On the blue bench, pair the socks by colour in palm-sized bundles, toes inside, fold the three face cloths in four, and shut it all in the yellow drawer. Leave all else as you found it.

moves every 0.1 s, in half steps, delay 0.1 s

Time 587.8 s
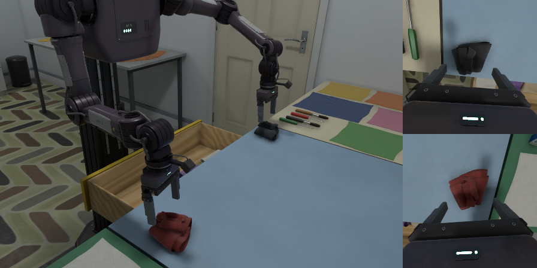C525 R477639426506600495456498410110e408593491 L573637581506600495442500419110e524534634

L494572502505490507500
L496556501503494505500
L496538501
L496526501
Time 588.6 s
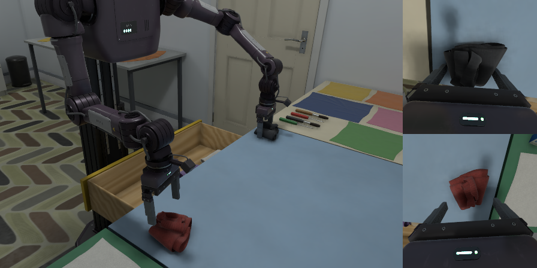C525 R477639426506600495456498410110e408593491 L572656582502600498448499415110e526544626

hold
hold
hold
hold
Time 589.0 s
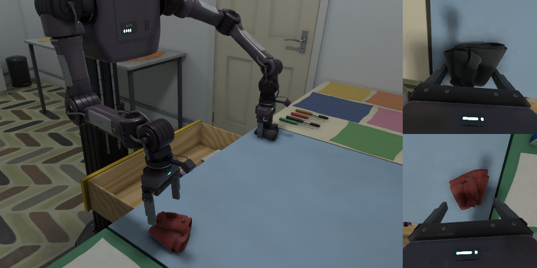C525 R477639426506600495456498410110e408593491 L572656582503600499448500415099e526545626

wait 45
L497498499499500498490
L497498499499500498490
L498496501500500500490
hold
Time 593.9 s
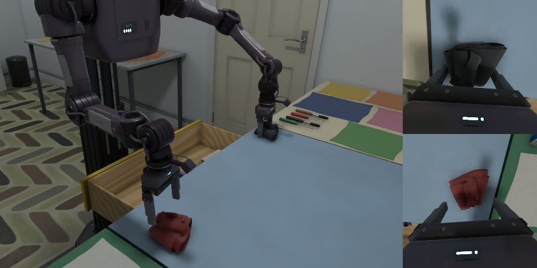C525 R477639426506600495456498410110e408593491 L572656581503600498448500415099e526544627

L497498499500500500490
L497498499500500500496
L497498499
L497498499500500500503
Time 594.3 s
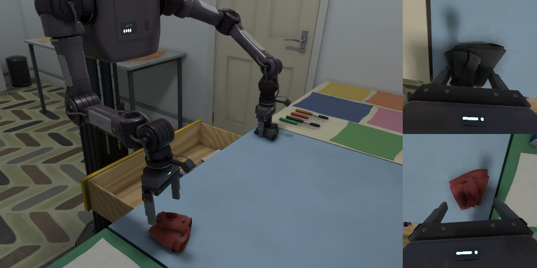C525 R477639426506600495456498410110e408593491 L572656582503600498448500415083e526544626

L497498499500500500490
hold
L497496499
hold
hold
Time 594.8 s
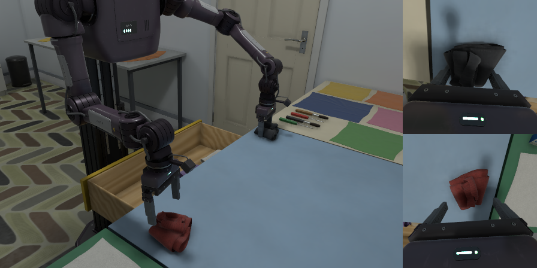C525 R477639426506600495456498410110e408593491 L572656581502600498448500415086e526544626

hold
L498498501500500500490
hold
L497496499500500500497
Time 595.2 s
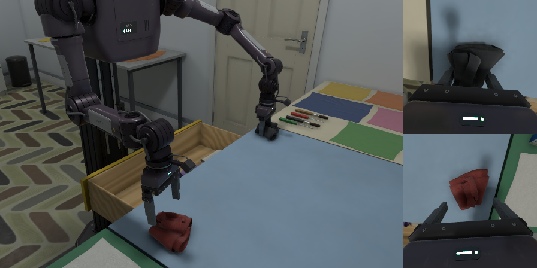C525 R477639426506600495456498410110e408593491 L572656582502600498448500415063e526544626

hold
hold
L497498499500500500490
L497498499500500500490
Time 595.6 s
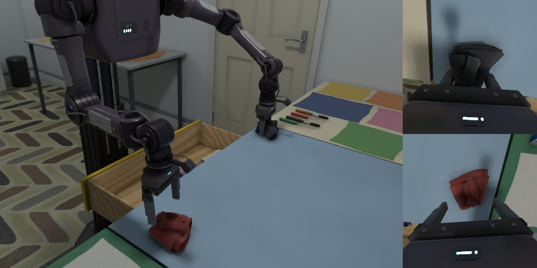C525 R477639426506600495456498410110e408593491 L572656582502600498448500415060e526544626

hold
hold
hold
hold
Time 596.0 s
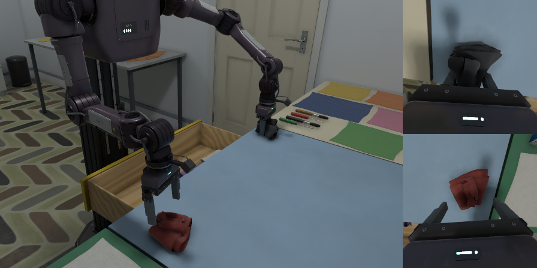C525 R477639426506600495456498410110e408593491 L572656581502600498448499415051e526544626

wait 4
L496498501
hold
hold
hold
L498496501499500498490
L498496501499500498490
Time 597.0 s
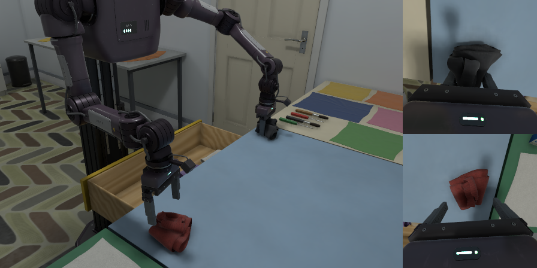C525 R477639426506600495456498410110e408593491 L572656581502600498448499415051e526544627

L497498499502500499490
hold
L497498499500500500503
hold
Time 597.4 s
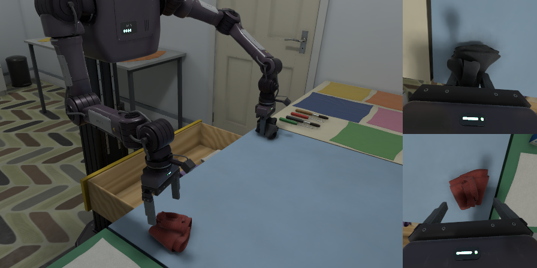C525 R477639426506600495456498410110e408593491 L572655581503600498448500415041e526544627

L498500501500500500492
hold
L497498499
L497498499500500500490
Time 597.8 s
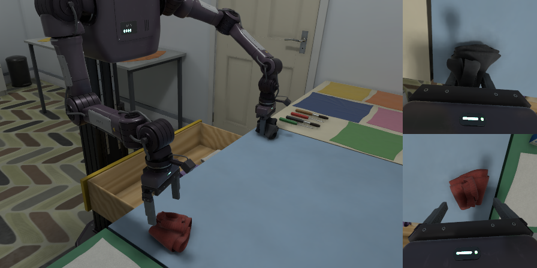C525 R477639426506600495456498410110e408593491 L572656582503600498448500415044e526544627

hold
hold
L497496499
L497494499
L497486499
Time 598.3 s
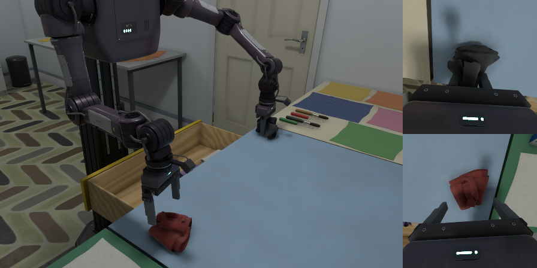C525 R477639426506600495456498410110e408593491 L572655582503600498448500415035e526544627

L497474499
L496460501
L496450501
L495456503
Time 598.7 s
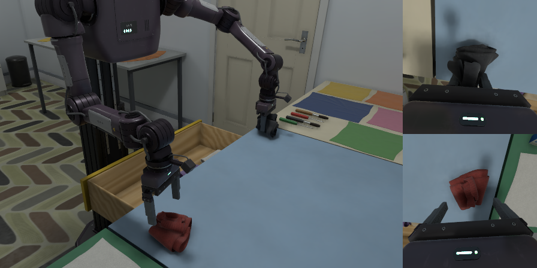C525 R477639426506600495456498410110e408593491 L572650582503600498448500415035e526541629

L496478501
hold
hold
hold
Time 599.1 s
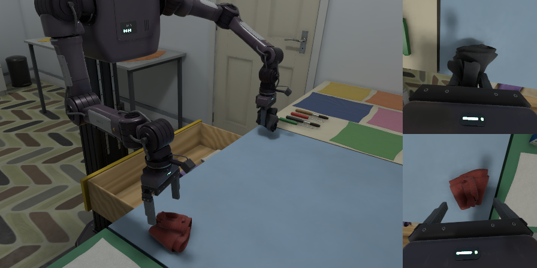C525 R477639426506600495456498410110e408593491 L571645582503600498448500415035e525539631

hold
L474492479500502500500
L450488459500504500497
L441488456500504500500
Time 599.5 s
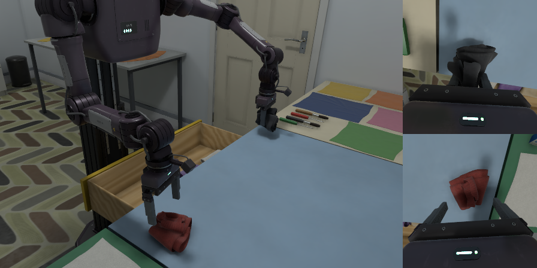C525 R477639426506600495456498410110e408593491 L570644580502600498447500415035e525539631

L439492464500504500500
L435496476500504500500e499496503
L432498489e497490509
L426500497499502498500
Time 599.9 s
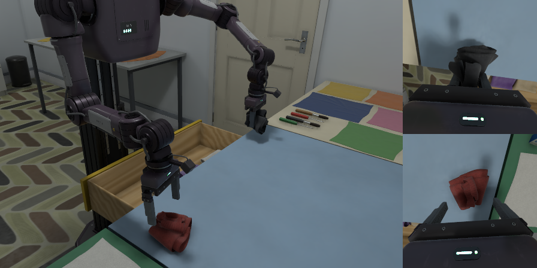C525 R477639426506600495456498410110e408593491 L556643572502600498444500417032e525538632

L417502506500504500500
L418502515500504500500
L423502521
L428504525500502500500
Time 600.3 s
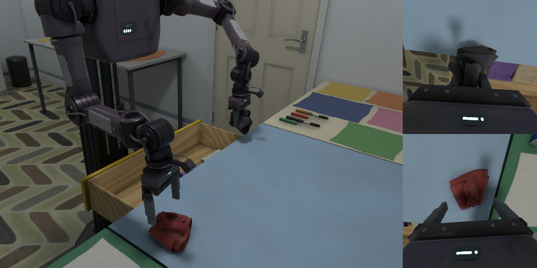C525 R477639426506600495456498410110e408593491 L539643573503600498443500418032e522536637

L430506528501504502500
L432508532
L432510535501502502500
L433514536
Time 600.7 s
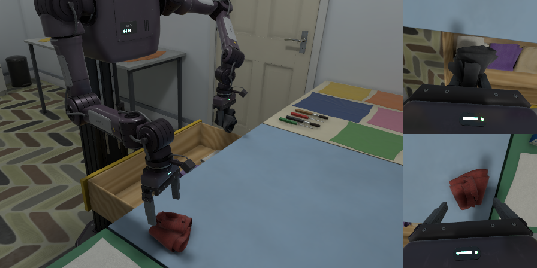C525 R477639426506600495456498410110e408593491 L524645579502600498441500419032e518532642

L435516537500502500500
L439518534500504500500
L442520532
L447528532501504502500
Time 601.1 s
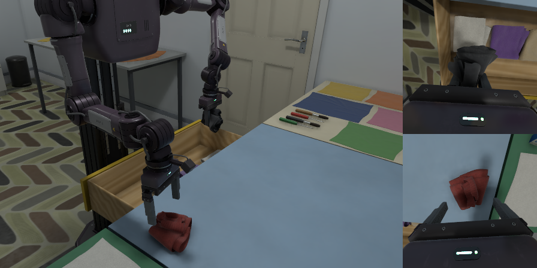C525 R477639426506600495456498410110e408593491 L510649587502600499440500420032e516528645

L451538528501504502500
L458548524501504502500
L466554521501504502500
L477558513501504502500
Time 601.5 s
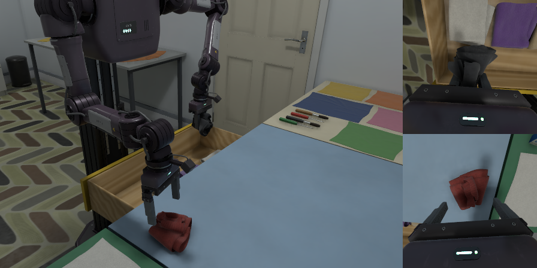C525 R477639426506600495456498410110e408593491 L499658593500600500437500422032e515532645

L488560508
L492564506500502500500
L492562503e503548476
L496538501499502498500
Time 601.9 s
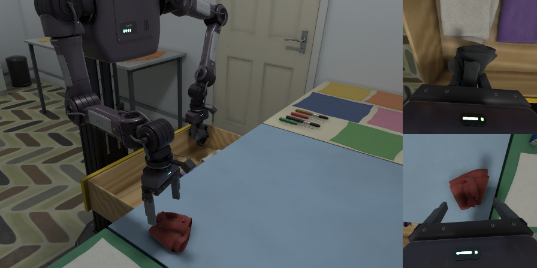C525 R477639426506600495456498410110e408593491 L496672596499600500436500423032e514542642

hold
hold
hold
hold
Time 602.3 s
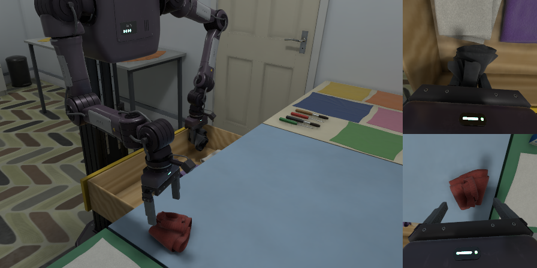C525 R477639426506600495456498410110e408593491 L496677596500600500435500424032e515546640

hold
L498504501
L496530505
L493554512
L495554511
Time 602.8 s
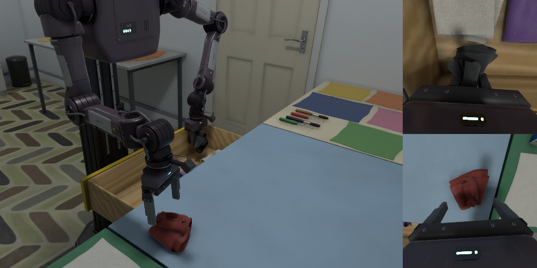C525 R477639426506600495456498410110e408593491 L496682597500600500435500424032e515548639

L496542508
L498526504
L497514502502500499512
hold
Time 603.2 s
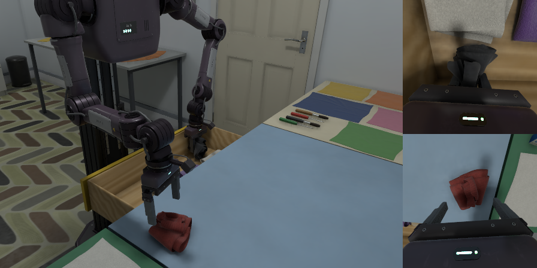C525 R477639426506600495456498410110e408593491 L495690598500600500435500424032e513555636

L496500498500500500526
L497498495
L495498493500500500521
L494498495
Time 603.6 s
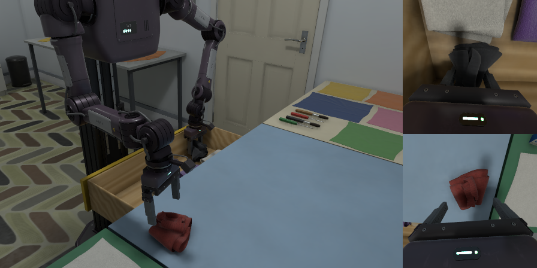C525 R477639426506600495456498410110e408593491 L495691597500600500435500424065e513556635

L494498495500500500515
L494498495
L494500495
hold
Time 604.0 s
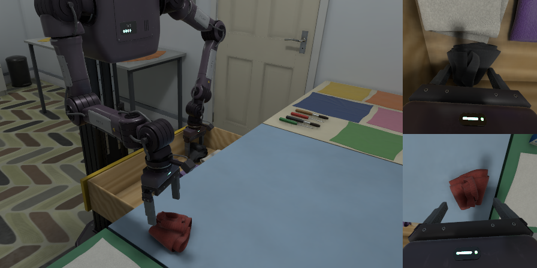C525 R477639426506600495456498410110e408593491 L494690596500600500435500424087e513556635

hold
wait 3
L500498500500500500513
L500498500500500500523
L499496503
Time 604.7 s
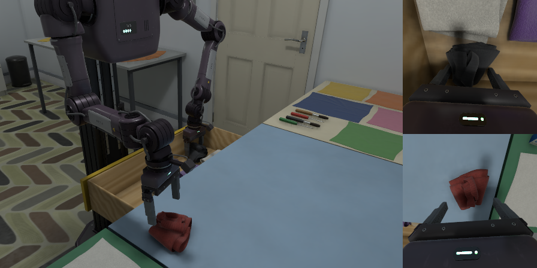C525 R477639426506600495456498410110e408593491 L494691596500600500435500424087e513557635

L499490503
L499474503
L500454500
L501438497
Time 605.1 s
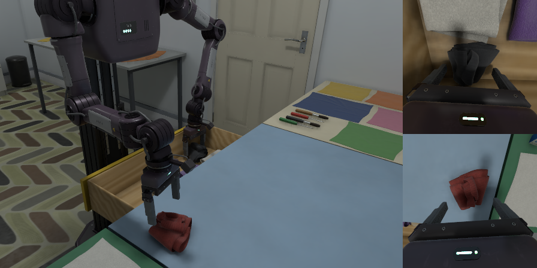C525 R477639426506600495456498410110e408593491 L494688597500600500435500424110e513554636

L502426496
L501418494
L500414490500500500490
L500414483
